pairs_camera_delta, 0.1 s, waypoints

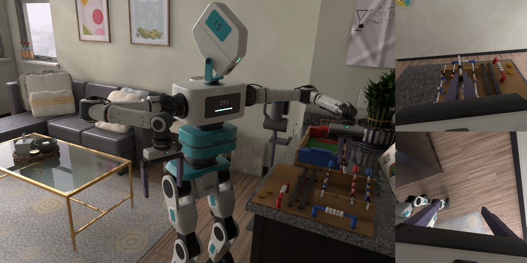R -127 211 1117, -2 94 34, -82 18 -54, 128. L 562 117 1165, -32 79 -52, -92 -14 35, 12. Base. Camera 655, 2 -94 -34

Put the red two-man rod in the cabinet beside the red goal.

R: position x=+0 y=+0 z=+0 rotation rx=-0.1 ry=+0.0 rz=+0.0 | L: position x=+30 y=-30 z=+65 rotation rx=+0.4 ry=-10.4 rz=-3.6 grip=-12 | base forward=+0 left=+0 turn_left=+0.0
